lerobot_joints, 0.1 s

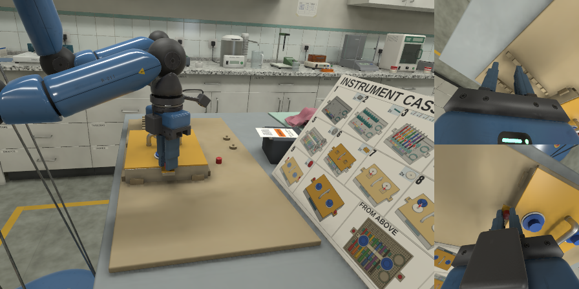R joints -12 2 106 0 -108 160, 438 -139 68, 0 0 -100, -54 84 0, 15. L joints 19 6 103 0 -108 -163, 446 340 69, 0 0 -100, 58 -82 0, 35. Torso joints 782. Base. Camera 394 -731 355, 23 90 -38, 97 -23 6
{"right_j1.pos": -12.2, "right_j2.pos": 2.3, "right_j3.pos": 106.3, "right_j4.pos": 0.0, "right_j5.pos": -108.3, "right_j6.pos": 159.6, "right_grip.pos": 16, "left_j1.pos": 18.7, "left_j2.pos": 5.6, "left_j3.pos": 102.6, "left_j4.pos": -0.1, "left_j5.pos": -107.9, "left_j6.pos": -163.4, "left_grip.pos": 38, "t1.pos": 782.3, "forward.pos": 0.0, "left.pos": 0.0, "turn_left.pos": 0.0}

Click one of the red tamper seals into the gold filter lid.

{"right_j1.pos": -12.2, "right_j2.pos": 2.4, "right_j3.pos": 106.6, "right_j4.pos": -0.1, "right_j5.pos": -108.7, "right_j6.pos": 159.6, "right_grip.pos": 27, "left_j1.pos": 18.8, "left_j2.pos": 5.5, "left_j3.pos": 102.6, "left_j4.pos": 0.0, "left_j5.pos": -107.8, "left_j6.pos": -163.4, "left_grip.pos": 38, "t1.pos": 782.9, "forward.pos": 0.1, "left.pos": -0.1, "turn_left.pos": 0.0}
